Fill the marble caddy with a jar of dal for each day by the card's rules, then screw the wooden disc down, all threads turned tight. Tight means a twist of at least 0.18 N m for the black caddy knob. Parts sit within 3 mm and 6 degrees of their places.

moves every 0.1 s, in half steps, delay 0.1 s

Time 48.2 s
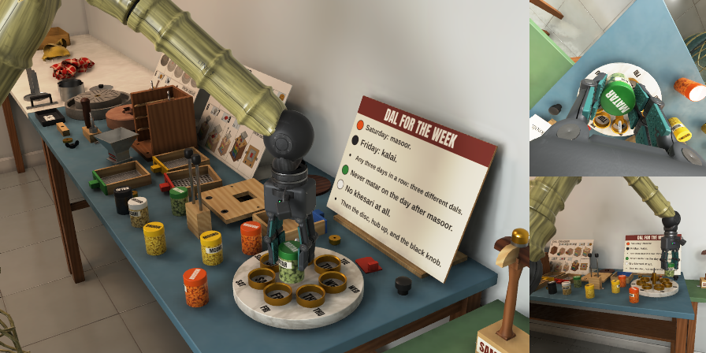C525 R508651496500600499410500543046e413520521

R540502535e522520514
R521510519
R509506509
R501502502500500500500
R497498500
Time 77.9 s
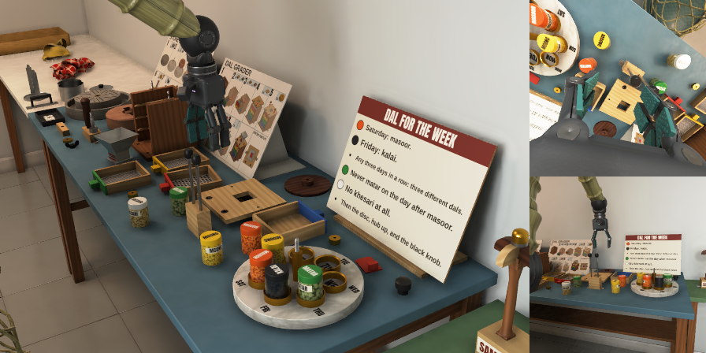C525 R460624581500600499432501573070e375500527

R434478583500504500500
R434484583500504500500
R437506580501504502500
R444538573503504500500
R456570559503504500500
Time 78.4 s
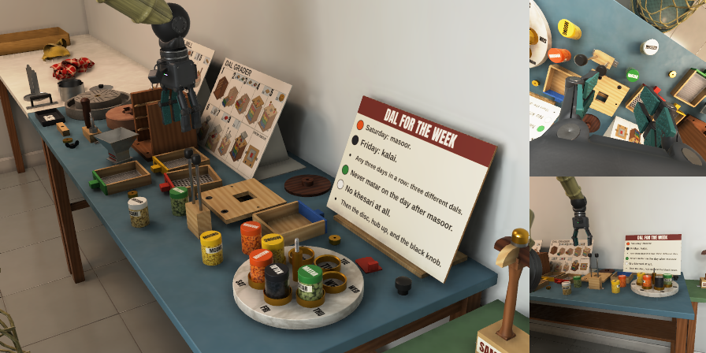C525 R443622603500600499435501576070e362500539

R469590542501504502500
R481600529501504502500e549526536
R486606518500504500500e560530531
R493608510502504499500e553534538
R495604506
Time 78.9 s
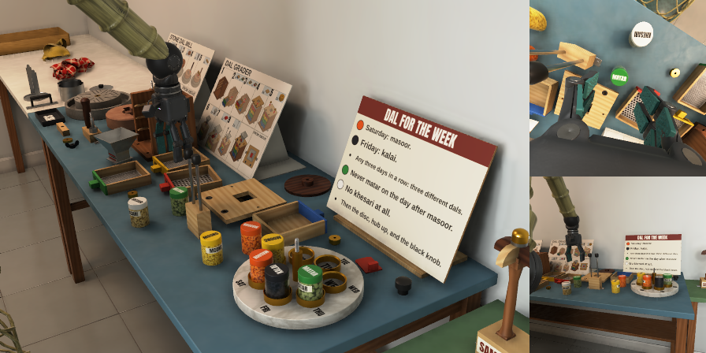C525 R436647613500600499438500578070e369506552

R496586505
R498562501
R500536500
hold
hold
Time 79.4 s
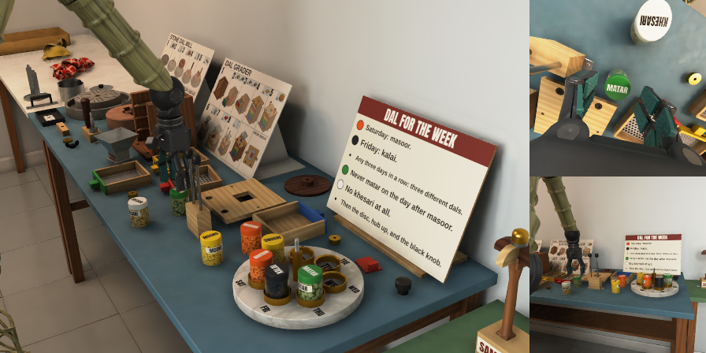C525 R435665613500600500438500578070e379514561

hold
hold
R502516499
R503532500
R503542500
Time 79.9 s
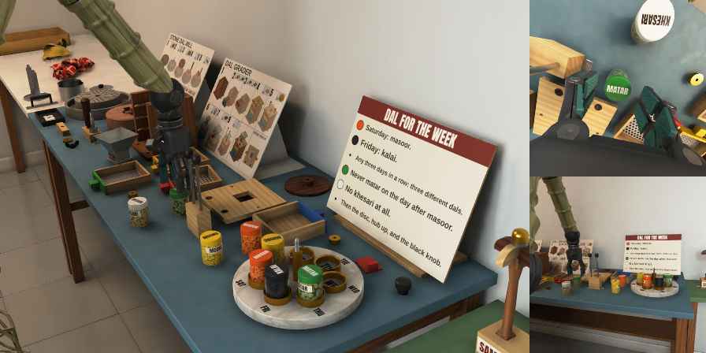C525 R436667613500600500438500578070e379514562

R500540500
R499530498500502500500
R499522498
R500512500500500500500
hold
